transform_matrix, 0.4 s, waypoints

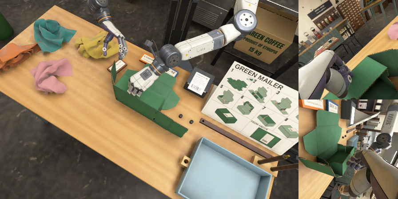R 453 -377 188, 79 -17 -59, 17 98 -4, 57, tips 15 11 124, 21 83 125, 4 83 125, -12 84 121, -27 86 109. L 610 -282 157, 14 -31 -94, -63 70 -33, 0, tips 21 -44 80, 18 -45 123, 6 -43 74, -10 -41 66, -22 -39 60. Base. Camera 997 -246 884, -43 5 -90, -3 100 7
right matrix: -0.592 0.174 0.787 0.453 0.069 0.984 -0.165 -0.377 -0.803 -0.043 -0.595 0.188; gripper: 0.057; thumb: 0.015 0.011 0.124; index: 0.021 0.083 0.125; middle: 0.004 0.083 0.125; ring: -0.012 0.084 0.121; little: -0.027 0.086 0.109
left matrix: -0.764 -0.631 0.137 0.610 -0.638 0.704 -0.312 -0.282 0.100 -0.326 -0.940 0.157; gripper: 0.000; thumb: 0.021 -0.044 0.080; index: 0.018 -0.045 0.123; middle: 0.006 -0.043 0.074; ring: -0.010 -0.041 0.066; little: -0.022 -0.039 0.060
base: 0.000 0.000 0.000

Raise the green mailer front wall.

right matrix: -0.617 0.036 0.786 0.449 -0.008 0.999 -0.052 -0.425 -0.787 -0.039 -0.616 0.181; gripper: 0.058; thumb: 0.015 0.010 0.124; ring: -0.012 0.085 0.121
left matrix: -0.760 -0.637 0.126 0.608 -0.642 0.707 -0.296 -0.279 0.100 -0.306 -0.947 0.142; index: 0.019 -0.037 0.119; middle: 0.006 -0.043 0.075
base: 0.000 0.000 0.001
